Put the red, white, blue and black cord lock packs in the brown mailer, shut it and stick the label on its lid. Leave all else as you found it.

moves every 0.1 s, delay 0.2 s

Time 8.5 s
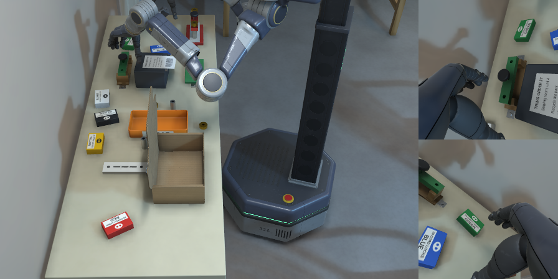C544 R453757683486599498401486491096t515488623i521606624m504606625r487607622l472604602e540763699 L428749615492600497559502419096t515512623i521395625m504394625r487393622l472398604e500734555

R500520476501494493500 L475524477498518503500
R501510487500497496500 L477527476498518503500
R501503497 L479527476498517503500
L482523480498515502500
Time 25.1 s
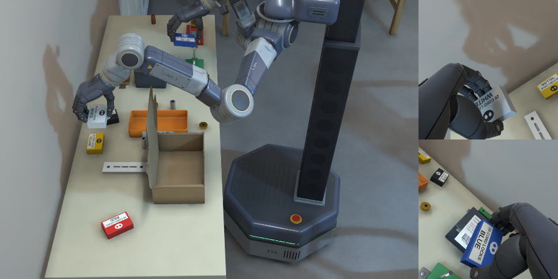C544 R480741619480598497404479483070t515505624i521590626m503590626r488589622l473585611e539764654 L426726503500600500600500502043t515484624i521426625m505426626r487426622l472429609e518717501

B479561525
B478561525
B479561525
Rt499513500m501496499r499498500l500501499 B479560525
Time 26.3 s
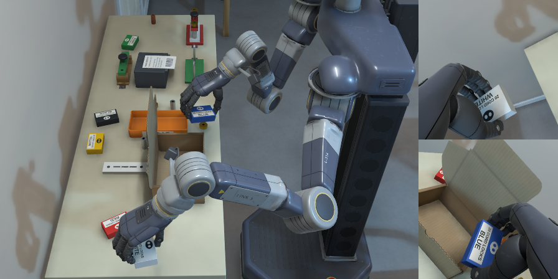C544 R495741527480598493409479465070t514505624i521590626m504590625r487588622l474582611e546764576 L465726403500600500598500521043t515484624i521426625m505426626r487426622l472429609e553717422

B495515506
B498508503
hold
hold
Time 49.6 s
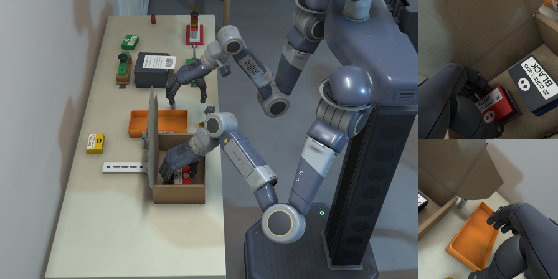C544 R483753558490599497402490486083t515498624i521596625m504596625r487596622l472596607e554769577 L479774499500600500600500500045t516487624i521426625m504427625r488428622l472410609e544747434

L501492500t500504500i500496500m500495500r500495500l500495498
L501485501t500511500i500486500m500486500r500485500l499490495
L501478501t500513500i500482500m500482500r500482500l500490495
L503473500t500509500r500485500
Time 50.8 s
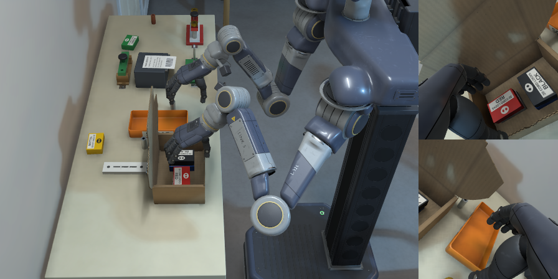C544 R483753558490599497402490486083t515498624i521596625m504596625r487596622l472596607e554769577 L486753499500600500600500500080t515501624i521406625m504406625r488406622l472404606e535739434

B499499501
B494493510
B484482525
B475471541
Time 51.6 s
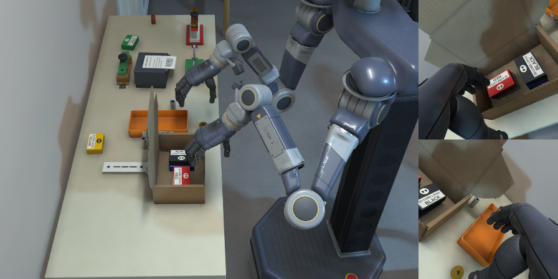C544 R494753557490599496405489471083t515498624i521596625m504596625r487596622l472596607e560769586 L506753499500600500599500516080t515501624i521406625m504406625r488406622l472404607e564739442

B484481526
hold
hold
hold
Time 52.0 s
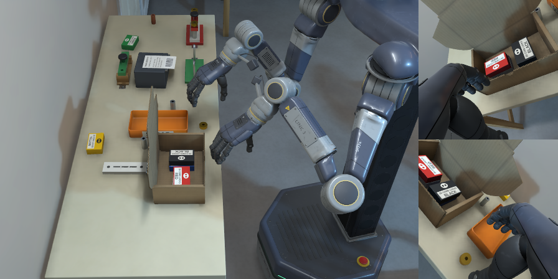C544 R499753558491599495408489463083t515498624i521596625m504596625r487596622l472596607e563769592 L516753501500600500597500524080t515501624i521406625m504406625r488406622l472404607e580739449

hold
hold
hold
hold
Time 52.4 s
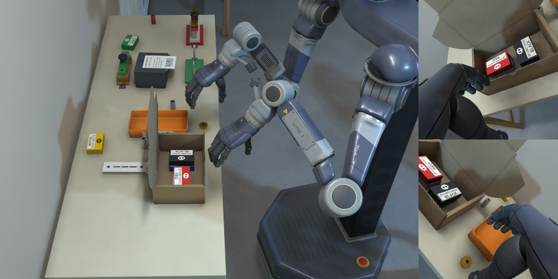C544 R499753557491599495408490463083t515498624i521596625m504596625r487596622l472596607e563769592 L515754500500600500597500524080t515501624i521406625m504406625r488406622l472404607e579739448

hold
R499501497501496502500t500503500i500497500m500498500r500499500l500498501 L493489501500501503500t500498500i500502500m500502500r500501500l500501501
R497501493501492505500t500511500i500489500m500490500r500490500l500491503 L485476503499503507500t500490500i500510500m500510500r500509500l501509503
R496502491502488507500t500513500i500487500m500488500r500488500l500489502 L478465505498504510500t500488500i500512500m500512500r500511500l501510502
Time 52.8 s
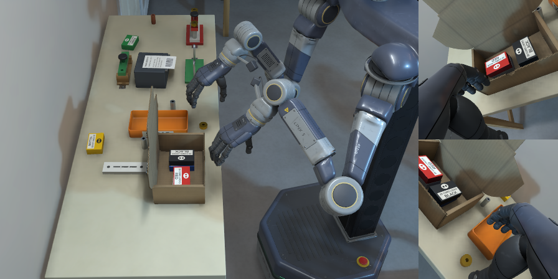C544 R499753557490599495408489463083t515498624i521596625m504596625r487596622l472596607e563769592 L515753500500600500597500524080t515501624i521406625m504406625r488406622l472404607e579739448

R495502489503485508500t500513500i500487500m500488500r500488500l500490501 L473459506498504512500t500488500i500512500m500512500r500511500l500511502e480480500
R494503488503484509500t500511500i500488500m500488500r500488500l500489500 L470457505499505513500t500489500i500512500m500512500r500511500l500512500e482477499
R494503488502485510500t500502500i500498500m500499500r500494500l500496500 L470457505499505513500t500489500i500510500m500511500r500511500l500510500
R495503488502485509500t500506500i500497500m500499500r500494500l500496500 L469458505499505513500i500505500m500505500r500505500l500504500
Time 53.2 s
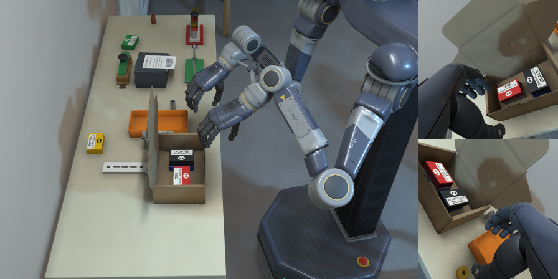C544 R496755551479598496421481442052t515514624i521580625m504581625r487581622l472582609e565770594 L502735502482598498597518517051t515487624i521421626m504420625r488419622l472418609e570729448

R495503489503484509500t500503500i500497500m500495500r500497500l500498500 L466461506498505513500t500498500i500503500m500503500r500504500l500503500
R494503489503484509500m500495500 L462467506498505514500t500502500m499500500e488487505
R494503489502485509500t500502500m500495500 L458472506499505514500t500497500i500504500m500502500e489491506
R494503488502485509500t500505500i500498500m500500499 L454479506499505514500t500498500i500501500m500501500e489495509
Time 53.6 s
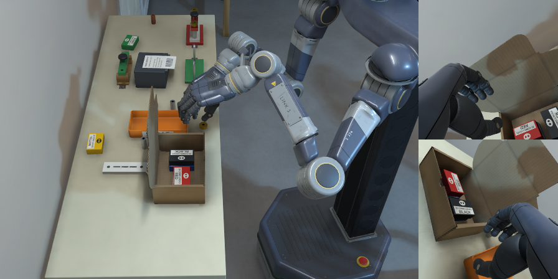C544 R492756546467594494440474425043t515518624i521575625m504576625r487576622l472578609e567771596 L486718504463593498592537509039t515481624i521427626m504427625r488426622l473425609e563722450

R494503488503484509500t500501500i500499500m500499500 L453485507499505513500t500495499i500502499m500501500e489499511
R494503488503484509500 L460489506499504512500t500499500i500499500e490500511
R494503489502484509500 L469492505499503509500e492502509
R494502489502484509500 L484496503499501505500e496500504
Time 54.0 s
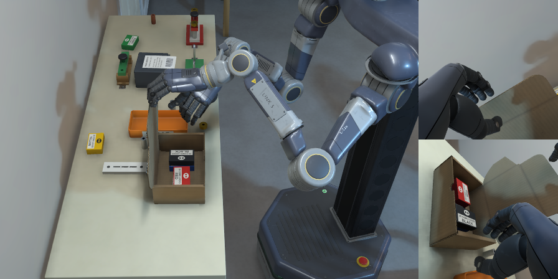C544 R489757541458590489460471413039t515521624i521574625m504575625r487575622l472577609e567771597 L467711507448586500586552502034t515478624i521429625m504428625r488427622l473425609e559720453

R495502489503485509500 L496499501500500502500t500501500i500499500e499502502
R495502490502487508500 Le501502500
R496502493501490506500
R499501497501495503500
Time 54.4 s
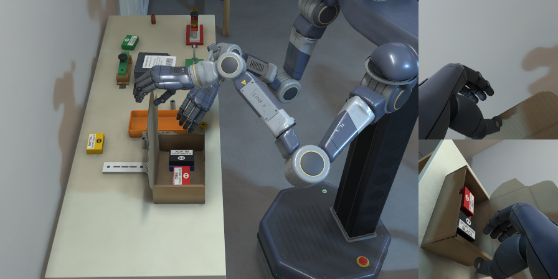C544 R486758535449584481488471405040t515519624i521574625m504575625r487575622l472577609e565770597 L460709507443582500582557500036t515479624i521428625m504428625r488427622l473425609e557720455

hold
R501499500
hold
hold
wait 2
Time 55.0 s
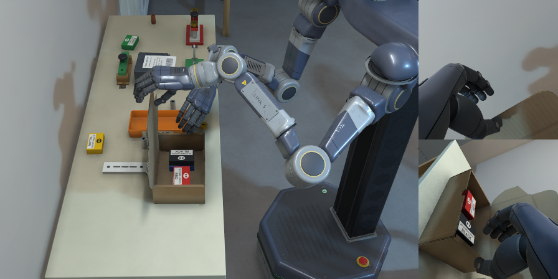C544 R485759534448583480492472404040t515519624i521574625m504575625r487575622l472577609e564770597 L461709507443582500582557500036t515479624i521428625m504428625r488427622l473425609e557720455

R501500500
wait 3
L501499501e498508506
Le496522516
Le495530524
Le495530527
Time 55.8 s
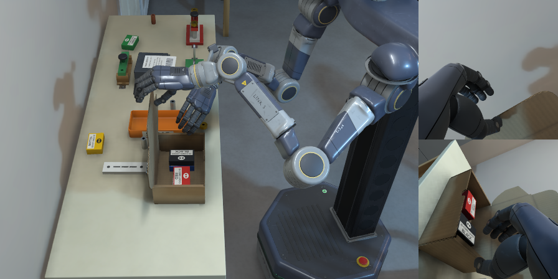C544 R485759534448583480492472404040t515519624i521574625m504575625r487575622l472577609e564770597 L461709507443582500582557500036t515479624i521428625m504428625r488427622l473425609e557721456

Le496527529
Le496524531
Le497522531
Le497519532
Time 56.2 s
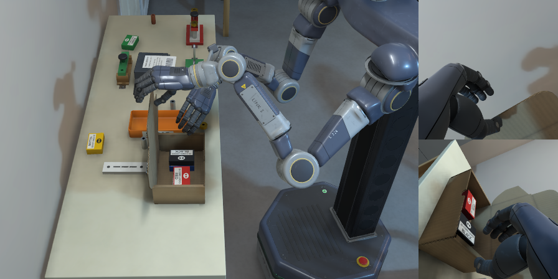C544 R485759534448583480492472404040t515519624i521574625m504575625r487575622l472577609e564770597 L460709507443582500582557500036t515479624i521428625m504428625r488427622l473425609e555736471

Le498516533
Le498513533
Le498511533
Le499509533
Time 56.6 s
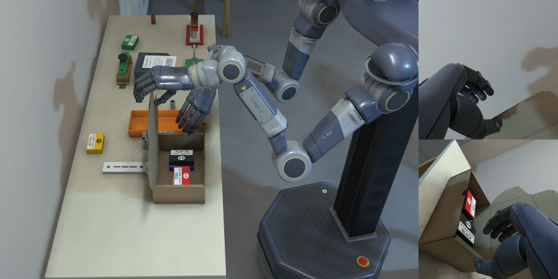C544 R485759534448583480492472404040t515519624i521574625m504575625r487575622l472577609e564770597 L460709507443582500582557500036t515479624i521428625m504428625r488427622l473425609e554742482

Le499506533
Le500504532
hold
hold
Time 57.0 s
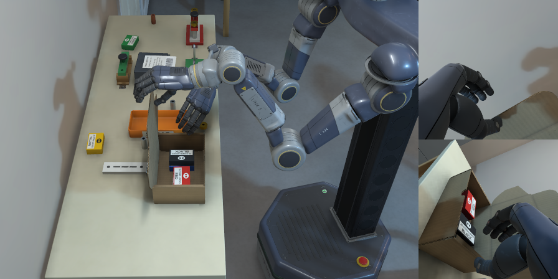C544 R485759534448583480492472404040t515519624i521574625m504575625r487575622l472577609e564770597 L460709508443582500582557500036t515479624i521428625m504428625r488427622l473425609e553746500

hold
hold
L501499500
R501501500t500505500i500495500m500495500r500495500l500495500 L501501500t500495500i500505500m500505500r500506500l500505500
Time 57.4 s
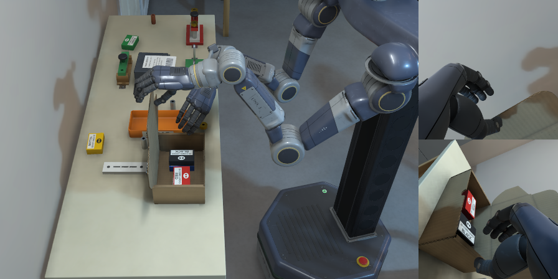C544 R485759534448583480492472404040t515519624i521574625m504575625r487575622l472577609e564770597 L460709508443582500582557500036t515479624i521428625m504428625r488427622l473425609e553746501

R501508500 L501507500
R501515500m500495500r500495500l500495500 L501513500i500505500m500505500r500506500l500505500
R501518500t500504500i500495500m500495500r500495500l500495500 L501516500t500496500i500505500m500505500r500506500l500505500
R501518500t500504500m500495500r500495500l500495500 L502518500t500496500i500505500m500505500r500506500l500505500
R501514500t500504500i500495500m500495500r500494500l500495500 L501514501t500496500i500505500m500505500r500506499l500505500
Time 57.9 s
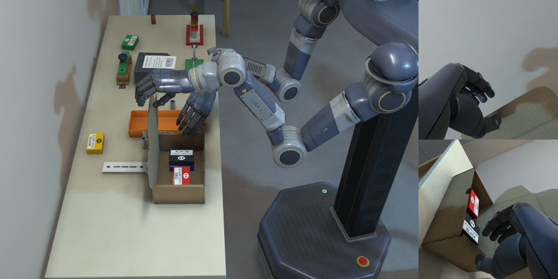C544 R485762534448583480492472404031t515524624i521569625m504570625r487571622l472572609e566771598 L460712507443582500582557500027t515474624i521432625m504433625r488432622l473430609e555748501

R501508500t500504500i500495500m500495500r500494500l500495500 L501510501t500496500i500505500m500505500r500506499l500505500
Rt500504500i500495500m500495500r500494500l500495500 Lt500496500i500505500m500505500r500506500l500505500
Rt500504500i500495500m500495500r500494500l501495500 Lt500496500i500505500m500505500l500505500
Rt500504500i500495500m500494500r500494500l501495500 L501499500t499496500i500506500m500505500r500505500l500506500
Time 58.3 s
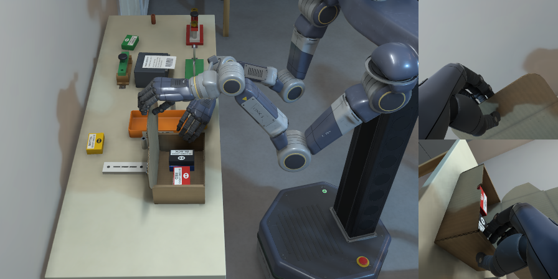C544 R485769534448583480492472404019t515528624i521563625m504563626r487563622l472566609e569772599 L461719508443582500582557500015t515469624i521439626m504439625r488441621l472437609e559753501

Rt500505500i500495500m500494500r500494500l500495500 Lt499500500i500506500m500505500r500506500l500501500
Rt500505500i500495500m500494500r500500499l500495500 Li500506500m500505500
R501500501t500500499i500495500m500500499l500495500 Lt500497500i500503500m500501500r500505500l501502499
Ri500495500l500495500 Lt501491498i500503498m500500499r500503500l501502499
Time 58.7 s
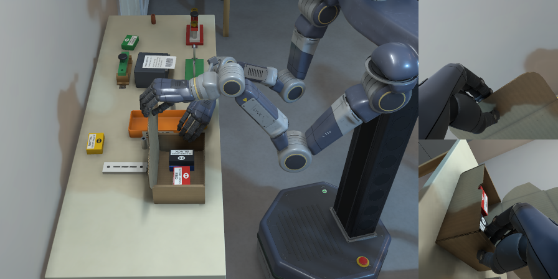C544 R485769533448583480493472404010t515532625i521557626m504558626r487558623l472559609e569772599 L461719508443582500582557500008t515468625i521446626m504446625r487447622l472440610e559753501

Rt500506498i500498499m500496498r500499500l500494500 Lt501485496i499505497m500501499r500502499
Rt501512497i500496497m501493498r500499500 L501500500500500501500t501483494i499506496m500502498r501503499
Rt502517496i499494497m501492498 L506500500500500505500i499504498r501504498
Ri499493497r501498499 L514501500500500510500t501485495i500505498m500502499l500501500
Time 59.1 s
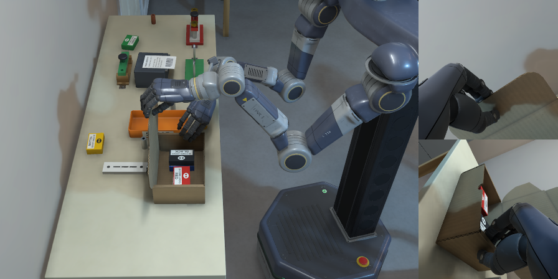C544 R485769534448583480493472404009t515532624i521554626m504558626r487559621l472554609e569772599 L461719508443582500582557500004t515467625i521448625m504447625r487449623l473441609e559752501

Rr501497499 L516503500500500514500i500505499
L513504500500500517500t501486496r501505498
Rr500498499 L511506500500499519500
L510508500500499520500l500502500
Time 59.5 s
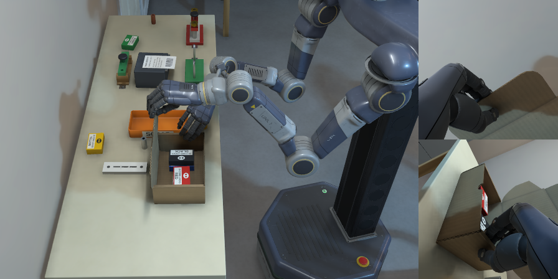C544 R485769534448583480493472404006t515535624i521554625m504558627r488559621l472551609e569772599 L465720508431572500572569500002t515465624i521448625m504448624r487449623l472440609e571762501

L510510500500500519500
L510512499501500519500
L509516499501500519500
L509520500500500519500t501487496r501506497l501503499
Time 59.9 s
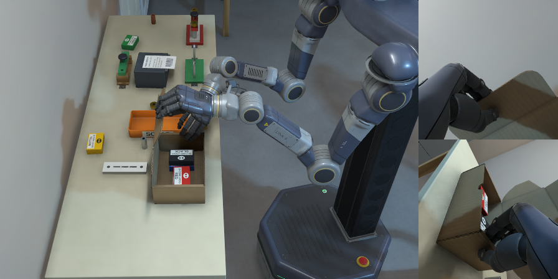C544 R485769534448583480493472404006t514535624i521554625m504558627r487558621l472551609e569772599 L468721508415553500553585499002t515465624i521447625m504448624r488448623l472440610e583768501

Rm500492496 L507523500500499518500
L505526500501500517500
L501528500501500516500
L498528500501500515500i499508497m501505498r501507496l499500500
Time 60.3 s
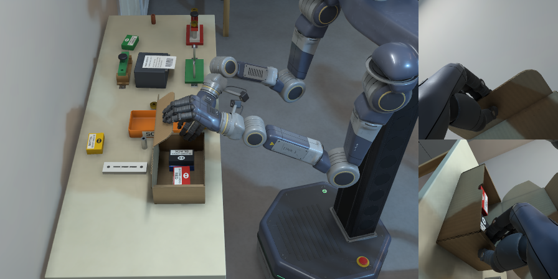C544 R485769534448583480493472404006t514535624i521554625m504557626r487558621l472551609e569772599 L472725508403526500526597500000t515461624i521447625m504447624r488447623l473442609e597772504

Rt503515495i500494498r500499500 L498517500
L499500500500500496500
L500488500500500489500r501504498
L500486500500500488500
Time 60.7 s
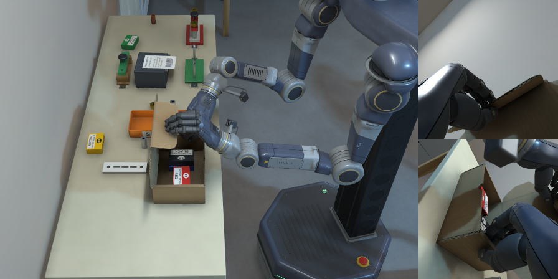C544 R485769534448583480493472404006t514535624i521554625m504557626r487558621l472551609e569772599 L473733508400506500506600500000t515462624i521448625m504448624r488449622l472443609e600773506

L500490500501500491500
L500495500
hold
hold
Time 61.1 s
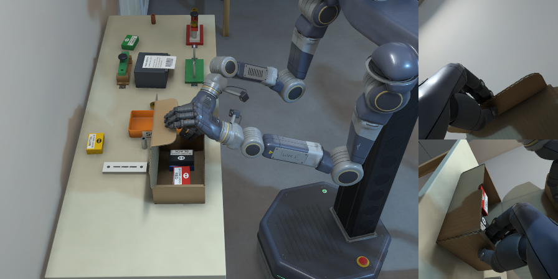C544 R485769534448583480493472404006t515535624i521554625m504557626r487559621l472551609e569772599 L473729508402521500521598500000t515462624i520449625m504448624r488449622l472443609e599773505

Rt503514495i499495498 Lt500490497i500505498m500503499r500504498
Rt501506498i500498499m500496498r500499500 Lt500496498i500502499m500501499r500502499
Rt500499500i500501500m500501500r500501500 Lt500501500i500499500m500499500r500499500
Rt500498500i500502500m500502500r500502500l500502500 Lt500502500i500498500m500498500r500498500l500498500
Rt500497500i500503500m500503500r500504500l500504500 Lt500503500i500497500m500497500r500497500l500496500
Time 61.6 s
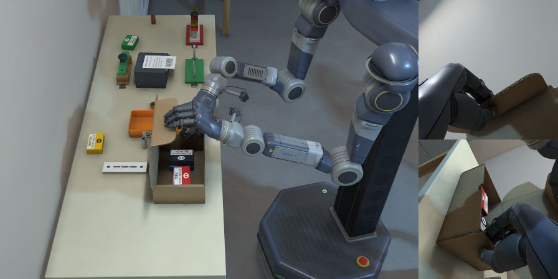C544 R485769534448583480493472404007t514534624i521554625m504558626r487559621l472551609e569772599 L473728508402521500521598500000t515463624i521448625m504448624r488448622l472443609e599773505

Rt500497500i500504500m500504500r500505500l500505500 Lt500504500i500497500m500496500r500496500l500495500
Rt501492500i500511500m500509499r500509500l500514500 Lt500509500i500488500m500488500r500487500l500491500
Rt501492500i500513500m500510499r500509500l500518500 Lt500511501i500482500m500486500r500486500l500490500
Rr500506500 Li500481499m500487501r500485499l500490500
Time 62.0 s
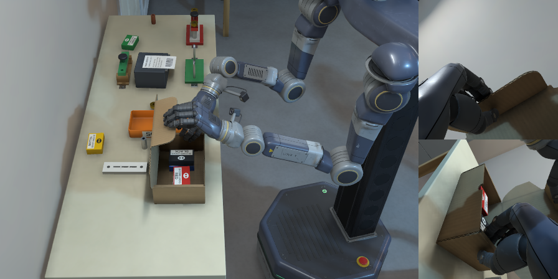C544 R485769534448583480493472404014t514531624i521558625m504562626r487563621l472555609e569772599 L472729508402521500521598500008t515466624i521444625m504443624r488444622l472438609e599773505

Lt500505500i500491500m500494501r500493499
Rl500503500 Li500500501r500498500l500497500
Li500504501
hold
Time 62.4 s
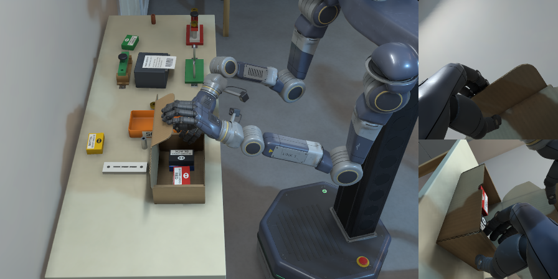C544 R485769534448583480492472404032t515523624i521570625m504571625r487571621l472572609e569772599 L472729508402521500521598500033t515476624i521426625m504430625r488428621l472427609e599773505

R501493500 L506496500500500499500
R500485500 L512492500500500498500
R501476502499501499500 L519488499500500496500
R501469504497504497500 L523484498501499495500
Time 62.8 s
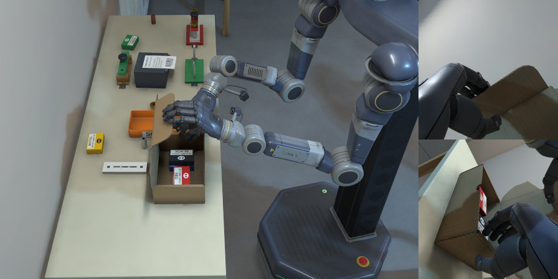C544 R485767534448583480492472404032t515523624i521570625m504571625r487571621l472573609e569772599 L474728508402522500522598500032t515476624i521429626m504430625r488429622l472427609e600773505

R502471505495507495500 L519483491502500492500
R502478505494509494500 L510485485504502489500
R502482506494509493500 L505488478505503487500
R502480507493511492500 L502488476507504486500e476496488
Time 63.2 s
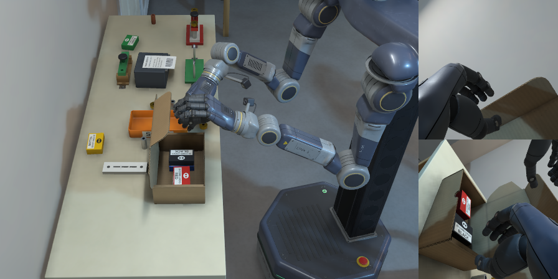C544 R486754536451585479482466408032t515523624i521570625m504571625r487571621l472573609e563770597 L482721504406534502534594503032t515476624i521429626m504430625r488429622l472427609e602773500

R503478507492512492500 L501487473508505485500
R503478508491513491500 L499488473508505484500
R503478509491513491500 L497491472508504483500
R502479508492513491500 L494495474508504483500
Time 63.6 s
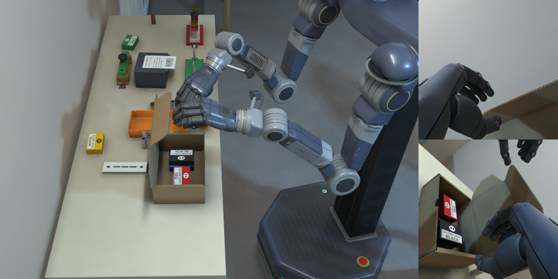C544 R487746539459588476461459417032t515523624i521570625m504571625r487571621l472573609e561769595 L482717493416553513555583510032t515476624i521429626m504430625r488429622l472427609e590770493

R500480507492513491500 L492498476508505483500
R498482507492512491500 L489501478508504483500
R496484507492512491500 L486504480507504484500
R494486507491513491500 L483508482507504484500
